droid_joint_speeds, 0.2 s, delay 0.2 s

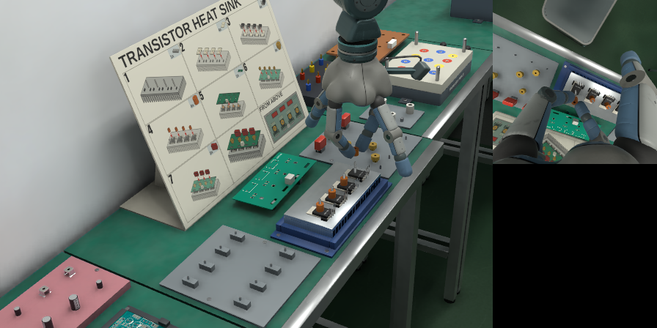R joints 34 -88 10 107 1 63 -23, 410 190 93, 1 -1 -100, 25 97 -1, 8, tips 0 -14 157, 107 0 151, 0 13 157, -108 0 150. Torso joints 490. Camera -91 1048 659, 56 -65 -51, -78 -62 -6

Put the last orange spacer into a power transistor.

[0.01, 0.00, 0.00, 0.01, 0.00, -0.01, -0.01, 1.00, 0.000, 0.000, 0.000, 0.000, 0.000, 0.000, 0.000, 0.000, 0.000, 0.000, 0.000, 0.000, 0.000]
